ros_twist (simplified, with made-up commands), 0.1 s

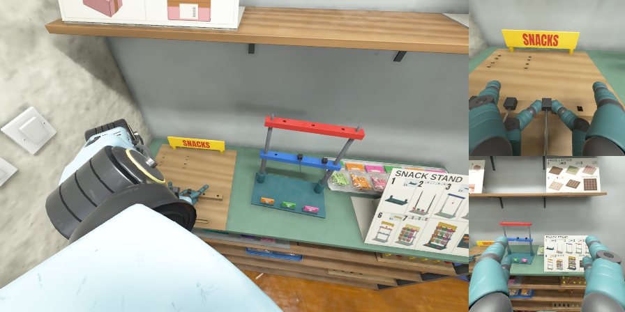R 330 -378 474, 74 67 -5, 67 -74 0, 112, tips 19 -66 131, 19 66 131, -19 66 131, -19 -66 131. L 230 480 61, 68 62 -40, 68 -73 2, 112, tips 18 75 127, 19 -75 127, -19 -14 132, -19 13 132. Base. Head 48 50. Camera 102 57 750, 43 48 -77, 74 -67 0

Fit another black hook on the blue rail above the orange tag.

right_twist: {linear: {x: 0.000, y: 0.000, z: 0.000}, angular: {x: 0.00, y: 0.00, z: 0.00}}
right_gripper: {position: 0.112}
right_thumb: {thumb_x: 0.000, thumb_y: 0.000, thumb_z: 0.000}
right_index: {index_x: 0.000, index_y: 0.000, index_z: 0.000}
right_middle: {middle_x: 0.000, middle_y: 0.000, middle_z: 0.000}
right_ring: {ring_x: 0.000, ring_y: 0.000, ring_z: 0.000}
left_twist: {linear: {x: 0.000, y: -0.001, z: 0.070}, angular: {x: 0.00, y: 0.00, z: 0.00}}
left_gripper: {position: 0.112}
left_thumb: {thumb_x: 0.000, thumb_y: 0.000, thumb_z: 0.000}
left_index: {index_x: 0.000, index_y: 0.000, index_z: 0.000}
left_middle: {middle_x: 0.000, middle_y: 0.000, middle_z: 0.000}
left_ring: {ring_x: 0.000, ring_y: 0.000, ring_z: 0.000}
cmd_vel: {linear: {x: 0.000, y: 0.000}, angular: {z: 0.00}}
head: {pan: 0.00, tilt: 0.00}
